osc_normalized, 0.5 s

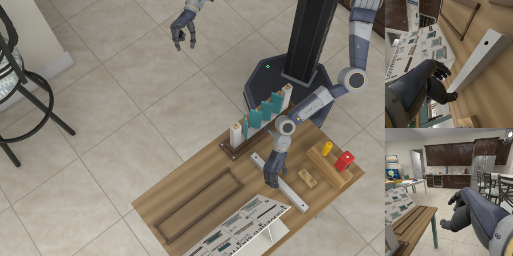R 502 -321 363, 63 46 -63, 78 -44 45, 30, tips 15 16 124, 15 78 125, 7 43 74, -10 40 66, -21 39 59. L 708 212 59, 19 54 -82, -94 34 0, 50, tips 15 -14 124, 21 -79 125, 4 -80 125, -12 -80 122, -27 -82 109. Base. Camera 1286 308 1779, -32 -27 -91, -51 86 -8

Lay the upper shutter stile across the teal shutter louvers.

[0.000, 0.000, 0.000, 0.000, 0.000, 0.000, 0.38, 0.000, 0.000, 0.000, 0.000, 0.000, 0.000, 0.000, 0.000, 0.000, 0.000, 0.000, 0.000, 0.000, 0.000, 0.000, 0.005, 0.023, -0.201, 0.000, 0.000, 0.000, -0.04, 0.000, 0.000, 0.000, 0.000, 0.000, 0.000, 0.000, 0.000, 0.000, 0.000, 0.000, 0.000, 0.000, 0.000, 0.000, 0.000, 0.000, 0.000]
